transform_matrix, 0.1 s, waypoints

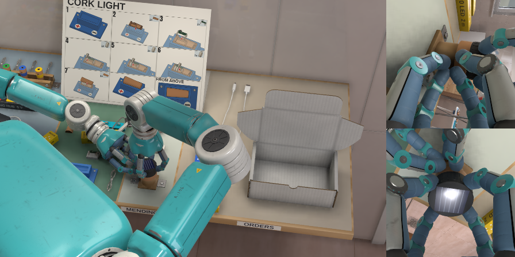R 382 73 69, 0 0 -100, 49 -87 0, 39, tips 0 -26 121, 26 0 121, 0 27 122, -27 0 122. L 382 108 34, 17 -93 -32, 73 -10 68, 13, tips 0 17 126, 10 0 123, 0 -10 123, -7 0 122. Base. Camera -279 -766 1320, 48 49 -72, 72 -69 1
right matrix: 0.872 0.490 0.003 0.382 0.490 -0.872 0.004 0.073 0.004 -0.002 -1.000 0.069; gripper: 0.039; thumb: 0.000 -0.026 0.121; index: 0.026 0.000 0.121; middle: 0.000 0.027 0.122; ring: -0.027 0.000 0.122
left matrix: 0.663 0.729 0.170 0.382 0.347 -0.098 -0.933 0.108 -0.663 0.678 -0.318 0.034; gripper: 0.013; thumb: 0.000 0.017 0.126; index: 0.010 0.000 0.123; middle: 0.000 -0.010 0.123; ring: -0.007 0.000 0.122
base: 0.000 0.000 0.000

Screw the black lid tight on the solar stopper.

right matrix: 0.872 0.490 0.003 0.381 0.490 -0.872 0.008 0.073 0.007 -0.005 -1.000 0.068; gripper: 0.025; thumb: 0.000 0.000 0.107; index: -0.010 -0.001 0.099; middle: 0.000 -0.010 0.099; ring: 0.010 -0.001 0.099
left matrix: 0.673 0.725 0.144 0.374 0.326 -0.116 -0.938 0.099 -0.664 0.679 -0.315 0.036; gripper: 0.000; thumb: 0.000 0.009 0.123; index: 0.009 0.000 0.123; middle: 0.000 -0.009 0.123; ring: -0.013 0.000 0.125
